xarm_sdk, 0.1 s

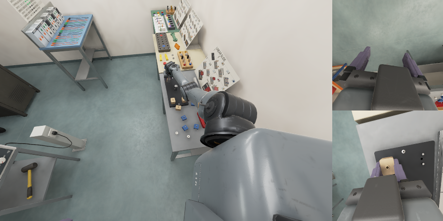R 331 -857 889, 12 -32 -94, -93 -36 0, 35. L 579 275 968, 0 0 -100, 0 -100 0, 94. Base. Head -77 60. Camera 175 -65 1674, 11 -49 -87, -98 -22 0
right.set_servo_cartesian([331.4, -856.6, 889.0, 180.0, -19.9, -69.0])
right.set_gripper_position(320)
left.set_servo_cartesian([579.5, 274.6, 968.3, 180.0, 0.0, 0.0])
left.set_gripper_position(850)
base.move(0.0, 0.0, 0.0)
head.move(-77.4, 60.2)

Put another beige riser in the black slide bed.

right.set_servo_cartesian([331.4, -856.4, 888.0, 179.8, -19.9, -68.9])
right.set_gripper_position(456)
left.set_servo_cartesian([579.2, 275.0, 968.7, 180.0, 0.0, 0.0])
head.move(-77.3, 60.2)
